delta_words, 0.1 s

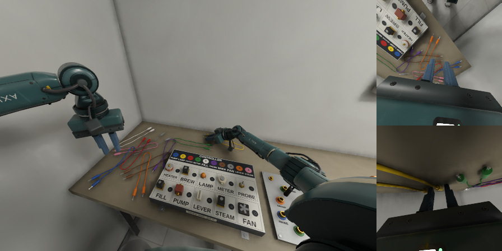R 131 521 623, -63 59 51, -63 0 -78, 26. L -238 279 282, 0 100 0, -94 0 -34, 22. Base. Head -20 34. Camera 536, 0 56 83, 100 0 0

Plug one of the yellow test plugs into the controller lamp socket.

R right 0 tipaway 0 close 26 B500500500 E500500
